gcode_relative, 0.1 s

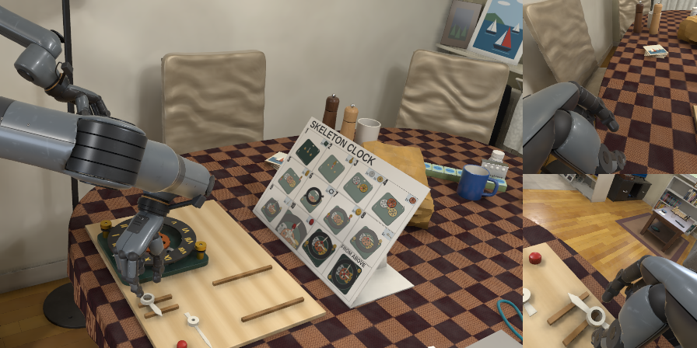R 384 -328 55, 8 -19 -98, -96 -28 -3, 21, tips 17 20 124, 26 72 125, 6 44 75, -13 40 66. L 496 167 175, 18 -51 -84, -87 -48 10, 13, tips 16 -26 123, 25 -67 125, 6 -43 74, -13 -40 67. Base. Camera -12 -1092 736, 59 68 -44, 79 -61 11

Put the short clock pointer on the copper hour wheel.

T1 G91 G1 X-0.8 Y-0.7 Z-1.2 A0.0 B0.0 C0.0 S21.5
T2 G91 G1 X0.0 Y0.0 Z0.0 A0.0 B0.0 C0.0 S13.5
